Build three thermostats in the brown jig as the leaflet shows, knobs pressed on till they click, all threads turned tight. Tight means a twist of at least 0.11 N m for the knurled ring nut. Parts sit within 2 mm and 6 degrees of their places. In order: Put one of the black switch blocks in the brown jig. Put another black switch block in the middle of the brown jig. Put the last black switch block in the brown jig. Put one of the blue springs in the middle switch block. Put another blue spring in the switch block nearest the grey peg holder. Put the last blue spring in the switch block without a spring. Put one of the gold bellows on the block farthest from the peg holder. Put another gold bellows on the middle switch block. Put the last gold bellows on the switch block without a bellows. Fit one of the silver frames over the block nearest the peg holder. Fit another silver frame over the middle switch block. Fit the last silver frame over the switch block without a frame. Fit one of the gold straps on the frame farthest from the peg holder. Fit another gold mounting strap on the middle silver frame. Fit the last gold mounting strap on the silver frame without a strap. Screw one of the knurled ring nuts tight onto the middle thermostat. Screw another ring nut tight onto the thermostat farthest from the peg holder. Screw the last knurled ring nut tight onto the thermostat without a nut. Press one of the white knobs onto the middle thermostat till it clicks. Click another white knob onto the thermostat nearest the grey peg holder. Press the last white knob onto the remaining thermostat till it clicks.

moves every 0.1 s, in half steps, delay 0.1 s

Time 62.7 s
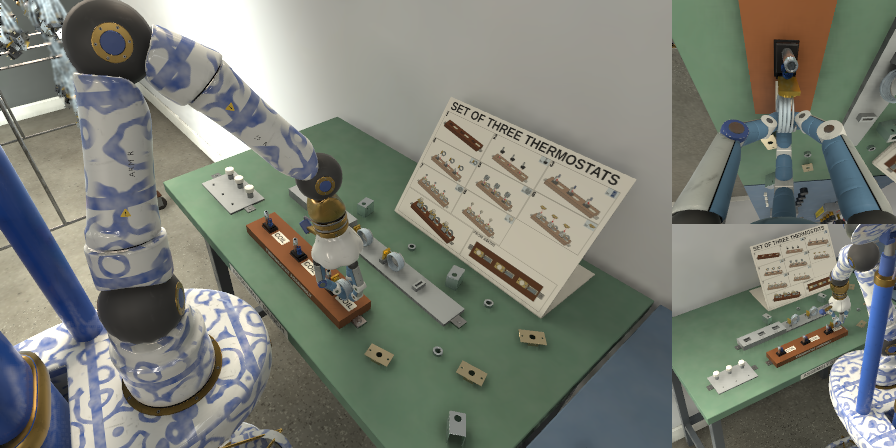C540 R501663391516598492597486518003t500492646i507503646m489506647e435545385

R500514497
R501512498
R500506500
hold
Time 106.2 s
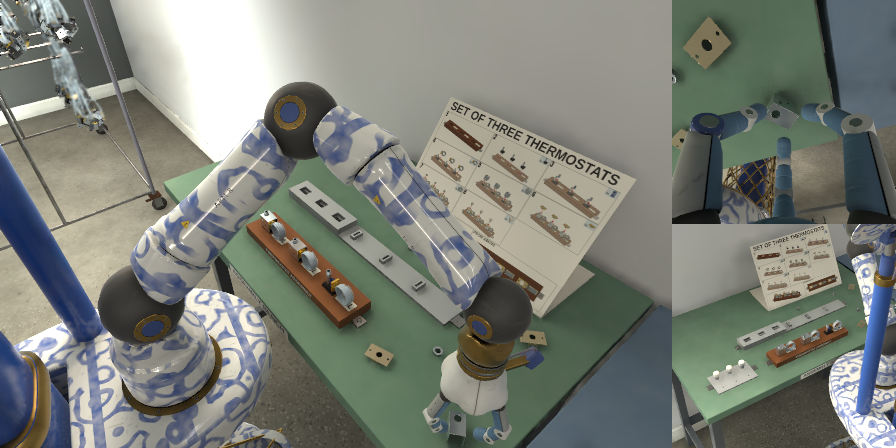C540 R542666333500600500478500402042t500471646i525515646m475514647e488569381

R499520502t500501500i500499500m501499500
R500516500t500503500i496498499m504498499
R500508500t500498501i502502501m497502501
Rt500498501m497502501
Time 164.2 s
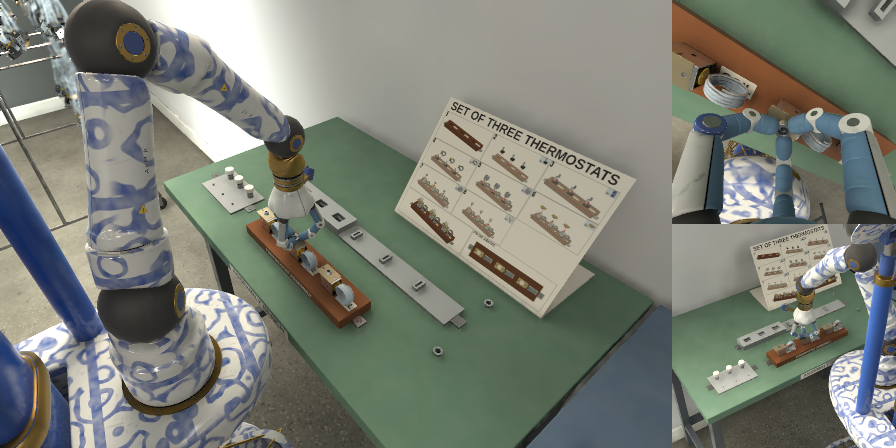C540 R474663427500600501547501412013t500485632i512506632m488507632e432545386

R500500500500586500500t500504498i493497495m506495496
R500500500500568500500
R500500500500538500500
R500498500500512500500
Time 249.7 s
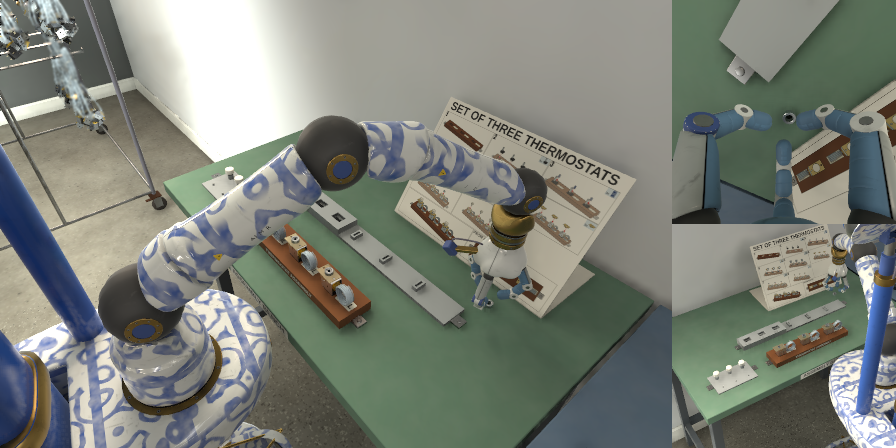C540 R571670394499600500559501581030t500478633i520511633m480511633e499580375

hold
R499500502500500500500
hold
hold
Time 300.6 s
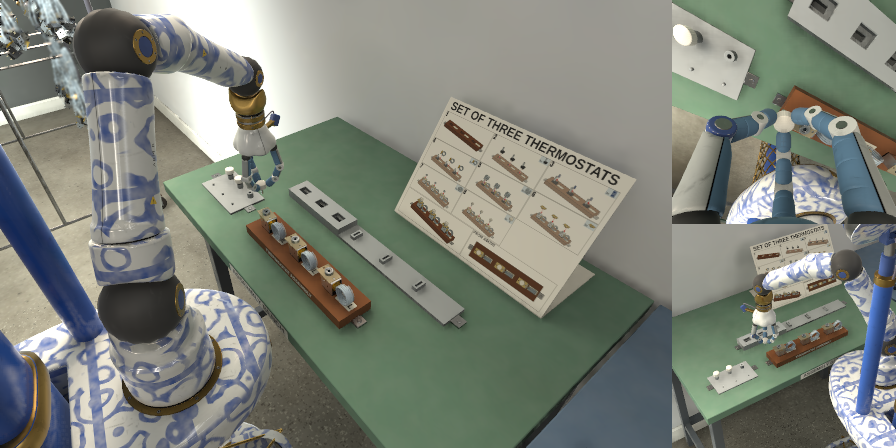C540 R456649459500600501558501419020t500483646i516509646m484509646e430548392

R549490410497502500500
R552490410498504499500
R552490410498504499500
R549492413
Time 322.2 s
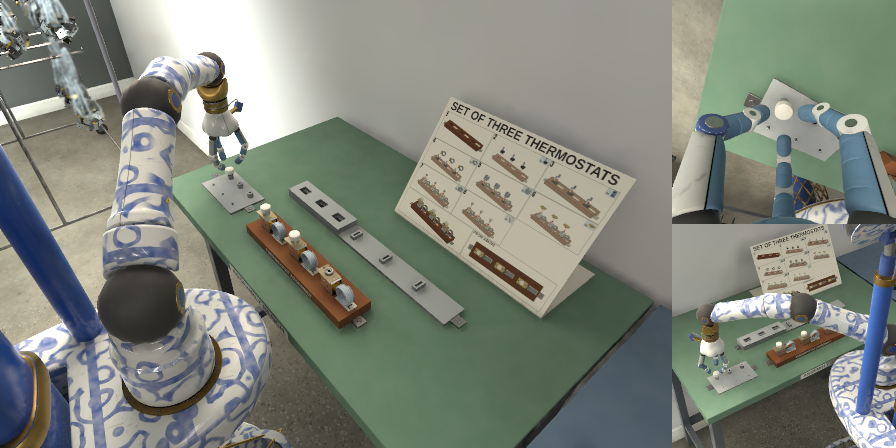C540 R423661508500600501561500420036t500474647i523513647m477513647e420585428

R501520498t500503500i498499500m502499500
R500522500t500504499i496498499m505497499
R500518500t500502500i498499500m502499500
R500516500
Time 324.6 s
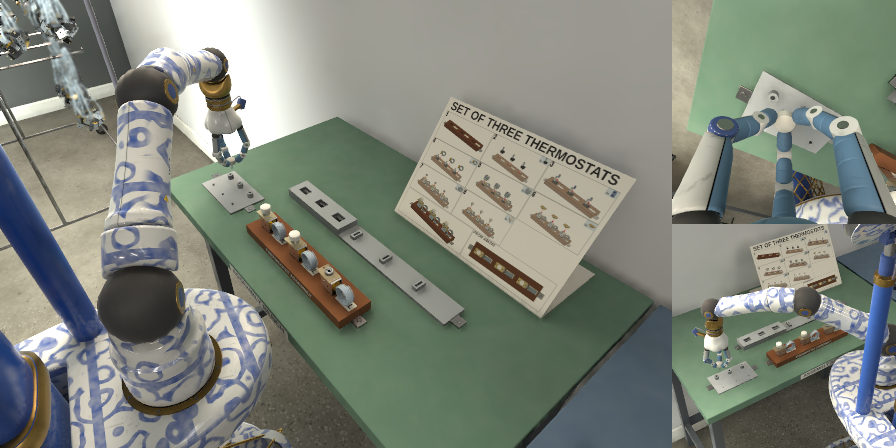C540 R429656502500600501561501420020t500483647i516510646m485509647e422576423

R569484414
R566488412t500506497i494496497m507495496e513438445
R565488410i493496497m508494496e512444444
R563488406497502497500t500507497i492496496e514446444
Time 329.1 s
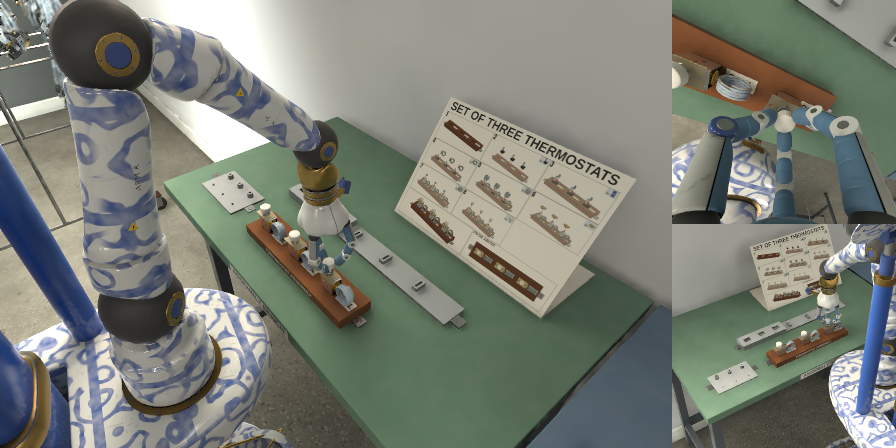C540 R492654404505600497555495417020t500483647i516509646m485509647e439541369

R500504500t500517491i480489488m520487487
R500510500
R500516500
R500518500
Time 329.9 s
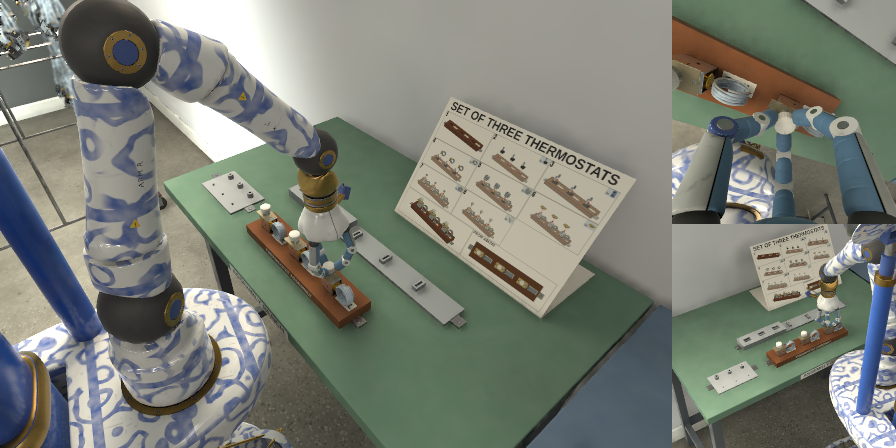C540 R492658404505600497555495417017t500485645i515510645m486508645e440541372

R501526498t500522488i474484482m527484481
R501526498t500521488
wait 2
R501512498t500518491i478486487m523487486
R501500498t500515493i481488490m521488489
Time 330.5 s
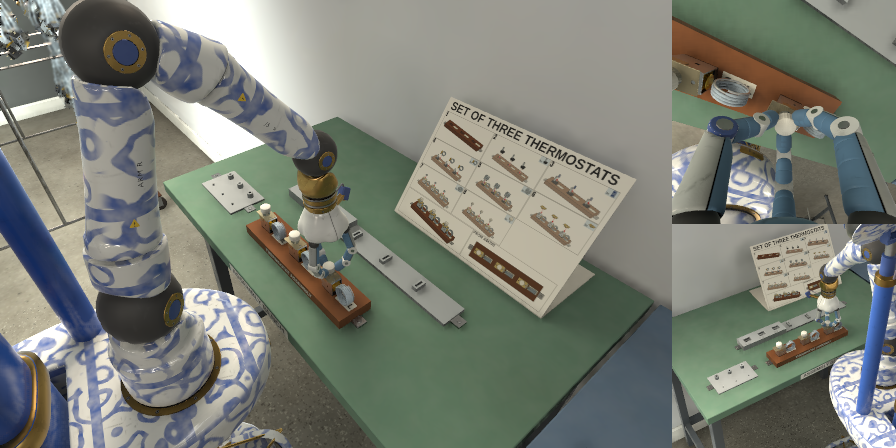C540 R492658404505600497555495417017t500485645i515510645m486508645e440541372

R501494498t500514494i482489491m519489490
R500490500t500513494i483490491m517490491
R500490500t500513494i484491492m516491491
Rt500512494i485491492
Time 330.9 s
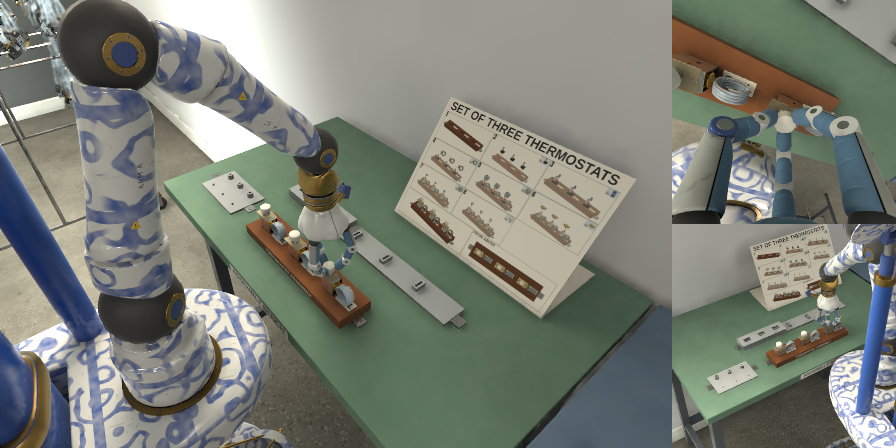C540 R492657404505600497555495417018t500484646i516509646m485508646e439541371

Rm515492492
Rt500511495i486492493
Rm514492492
hold
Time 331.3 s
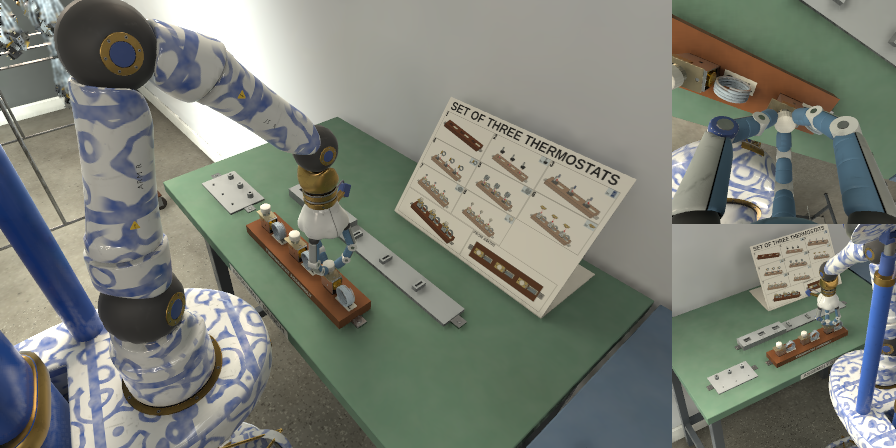C540 R492656404505600497555495417019t500484646i516509646m485508646e439541371

hold
R500504500500498500500i487492493m514492493
R500510500500496500500t500508496i490494495m510494495
Rt500503499i496498499m504498499
R500502500500498500500t500499500i501500500m499500500
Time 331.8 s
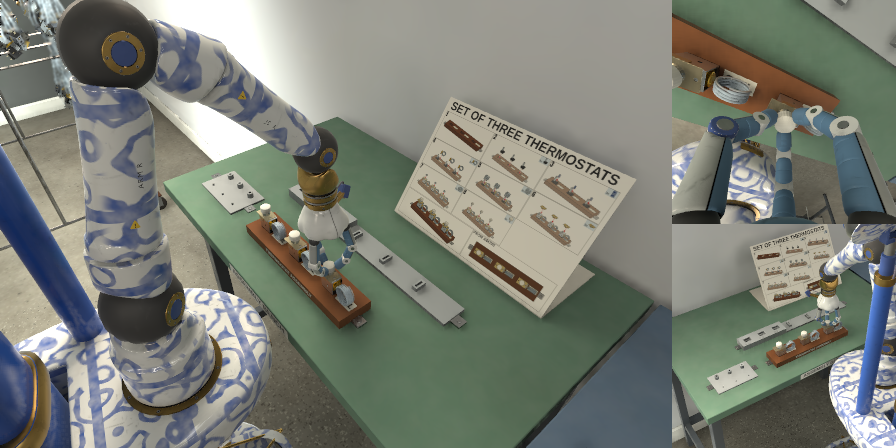C540 R492658404505600497557495418019t500484646i516509646m485508646e440541372

Rt500499500i501501500m499501500
Rt500498500i501501500m499501500
Rt500498500i502501500m498501500
Rt500494500i505502500m495503500
Ri504502500
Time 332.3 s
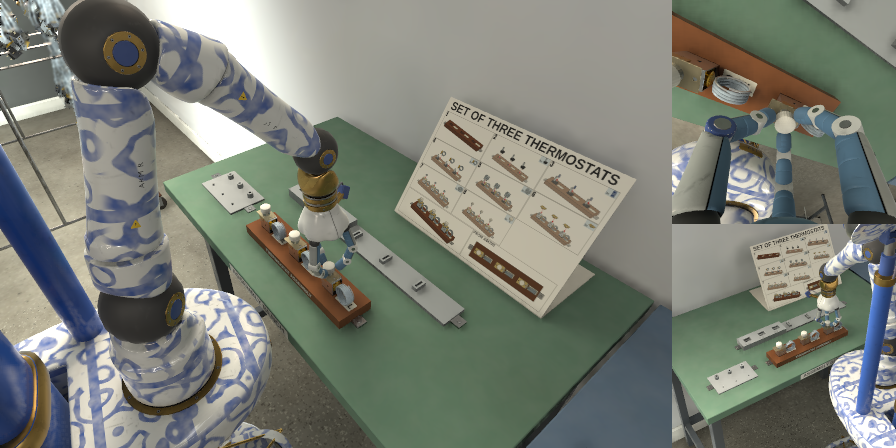C540 R492658404505600497557495418025t500480646i519511646m483510647e440541372

Rt500496500i502501500
hold
hold
hold
R500480500t500494500i505503500m495503500
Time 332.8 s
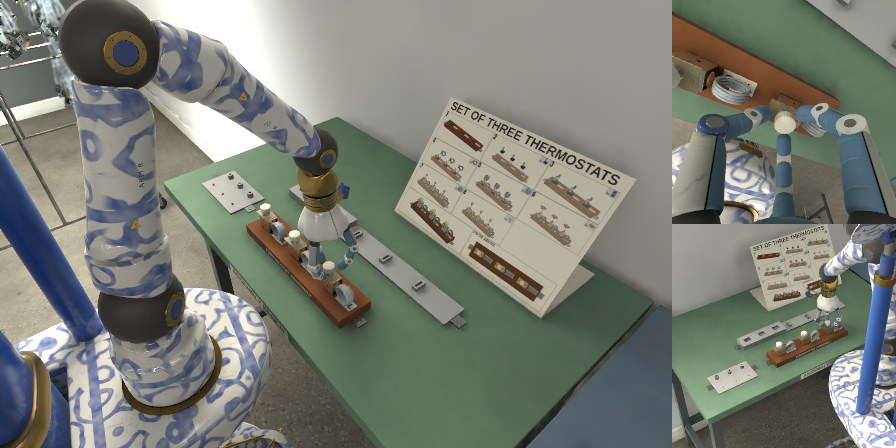C540 R492658404505600497557495418034t500475646i522512646m478512647e440541372

R499458502t500489500i510506500m490506500
R493438508t500484500i514508500m486508500
R490424515t500487500i511507500m489507500
R487416518i507504500m493504500
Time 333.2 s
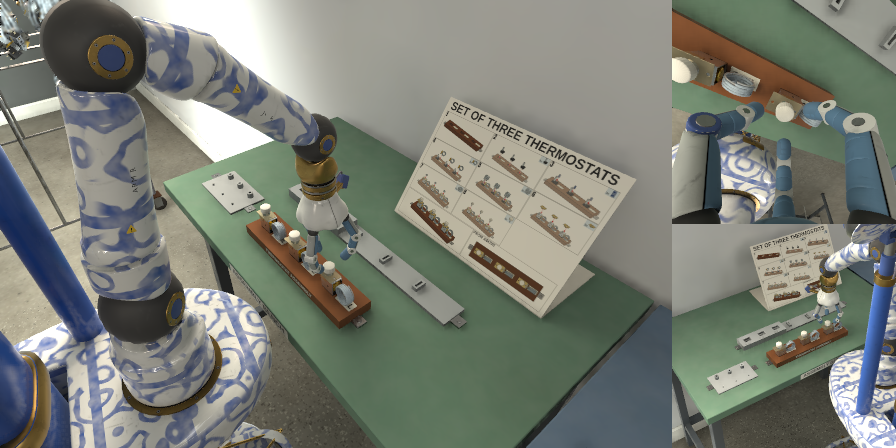C540 R491647405505600497557495418060t500462647i532519647m468519647e437539362

R486418517
R488434514
R492456512
R496478507
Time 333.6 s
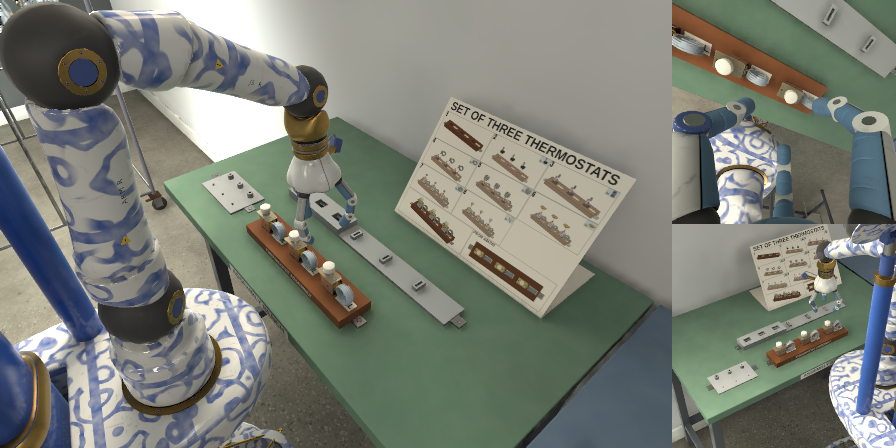C540 R489632408505600497557494418070t500457647i537521646m463521647e435539355

hold
hold
hold
hold
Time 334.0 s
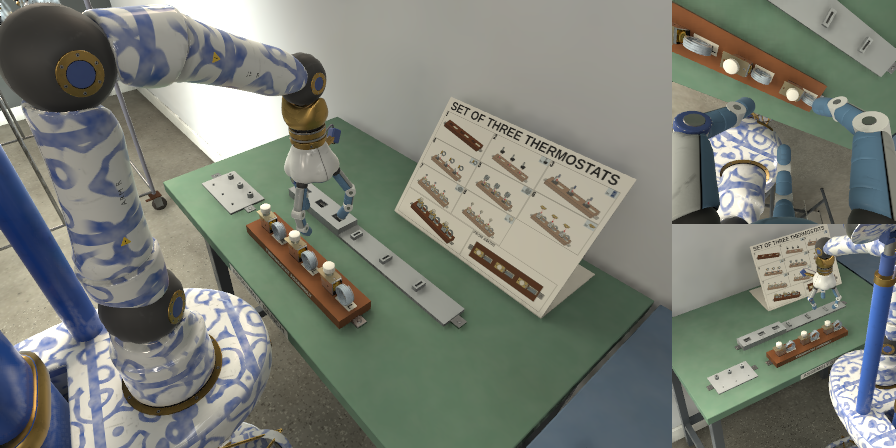C540 R488630409505600497557494418070t500457647i537521646m463521647e435539355

hold
hold
hold
hold
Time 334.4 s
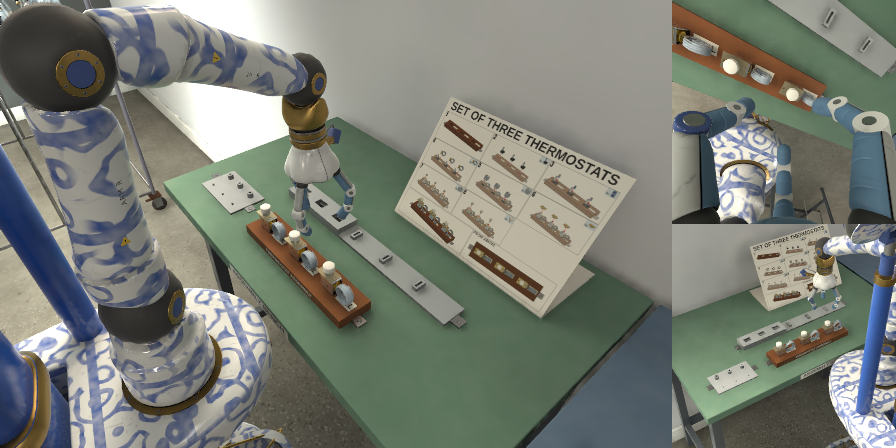C540 R488630409505600497557494418070t500457647i537521646m463521647e435539355

hold
hold
hold
hold
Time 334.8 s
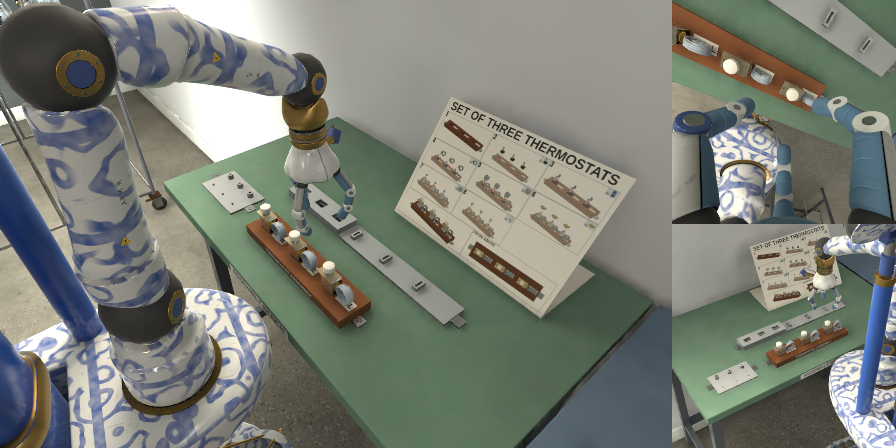C540 R488630409505600497557494418070t500457647i537521646m463521647e435539355

done
